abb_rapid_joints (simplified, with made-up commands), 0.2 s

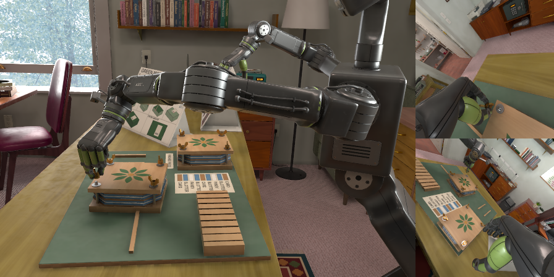R joints 106 64 -80 105 105 -74 -2, 463 -238 271, 0 -1 -100, 69 72 0, 65, tips 15 7 124, 21 87 125, 4 87 125, -13 87 121, -27 90 109. L joints 103 32 -115 62 73 -90 106, 619 359 125, -2 -1 -100, -22 -97 1, 3, tips 15 -34 124, 16 -58 126, 7 -45 64, -10 -41 57, -21 -41 51. Torso joints 395. Base. Camera 23 1074 508, 36 -88 -31, -92 -38 2
T_ROB_R: MoveAbsJ [105.6,64.2,-80.3,105.1,104.5,-74.1,-2.1], v10, fine, tool0;
T_ROB_R: g_MoveTo 65.2;
T_ROB_R: Set_thumb [15.1,6.8,124.5];
T_ROB_R: Set_index [20.8,87.1,125.5];
T_ROB_R: Set_middle [3.7,86.9,125.4];
T_ROB_R: Set_ring [-13.0,87.3,121.1];
T_ROB_R: Set_little [-27.2,89.6,108.9];
T_ROB_L: MoveAbsJ [103.1,32.0,-114.8,61.9,73.5,-89.9,105.9], v10, fine, tool0;
T_ROB_L: g_MoveTo 2.6;
T_ROB_L: Set_thumb [14.8,-33.7,124.3];
T_ROB_L: Set_index [15.7,-58.1,126.1];
T_ROB_L: Set_middle [6.8,-44.6,63.6];
T_ROB_L: Set_ring [-9.8,-41.2,57.0];
T_ROB_L: Set_little [-21.5,-40.8,51.5];
Set_torso [395.4];
Set_base [0.0,0.0,0.0];

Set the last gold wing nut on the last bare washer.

T_ROB_R: MoveAbsJ [105.7,64.2,-80.3,105.1,104.6,-74.1,-2.1], v10, fine, tool0;
T_ROB_R: g_MoveTo 65.6;
T_ROB_R: Set_thumb [15.2,6.5,124.5];
T_ROB_R: Set_index [20.7,87.3,125.5];
T_ROB_R: Set_middle [3.8,87.1,125.4];
T_ROB_R: Set_ring [-12.9,87.5,121.1];
T_ROB_R: Set_little [-27.1,89.6,108.9];
T_ROB_L: MoveAbsJ [103.4,30.5,-116.8,60.1,74.9,-88.6,105.7], v40, fine, tool0;
T_ROB_L: g_MoveTo 0.0;
T_ROB_L: Set_thumb [15.8,-46.3,121.0];
T_ROB_L: Set_index [17.5,-45.6,121.8];
T_ROB_L: Set_middle [6.8,-45.3,62.9];
T_ROB_L: Set_ring [-10.0,-41.2,57.1];
T_ROB_L: Set_little [-21.5,-41.7,51.3];
